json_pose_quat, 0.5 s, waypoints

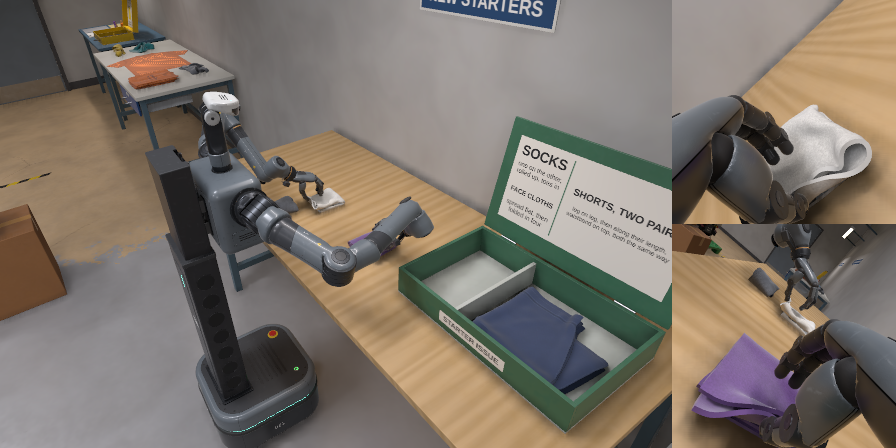R 502 -261 57, -3 33 -94, -9 94 34, 41, tips 17 18 124, 26 76 125, 6 76 124, -15 75 121. L 461 186 54, 21 -3 -98, -97 14 -21, 41, tips 17 -18 123, 26 -76 125, 6 -76 125, -15 -76 121. Base. Camera -310 -1376 1076, 40 72 -56, 85 -52 -6
{"right": {"position": [0.502, -0.261, 0.057], "rotation": [0.009, 0.045, -0.984, -0.170], "gripper": 0.041, "thumb": [0.017, 0.018, 0.124], "index": [0.026, 0.076, 0.125], "middle": [0.006, 0.076, 0.124], "ring": [-0.015, 0.075, 0.121]}, "left": {"position": [0.461, 0.186, 0.054], "rotation": [0.072, -0.650, 0.752, -0.079], "gripper": 0.041, "thumb": [0.017, -0.018, 0.123], "index": [0.026, -0.076, 0.125], "middle": [0.006, -0.076, 0.125], "ring": [-0.015, -0.076, 0.121]}, "base": [0.000, 0.000, 0.000]}

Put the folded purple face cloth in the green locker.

{"right": {"position": [0.502, -0.267, 0.057], "rotation": [0.009, 0.045, -0.987, -0.152], "gripper": 0.047, "thumb": [0.017, 0.016, 0.124], "index": [0.026, 0.078, 0.125], "middle": [0.006, 0.078, 0.124], "ring": [-0.015, 0.078, 0.121]}, "left": {"rotation": [0.062, -0.637, 0.765, -0.067], "gripper": 0.047, "thumb": [0.017, -0.016, 0.123], "index": [0.026, -0.078, 0.125], "middle": [0.006, -0.079, 0.125], "ring": [-0.015, -0.079, 0.121]}}
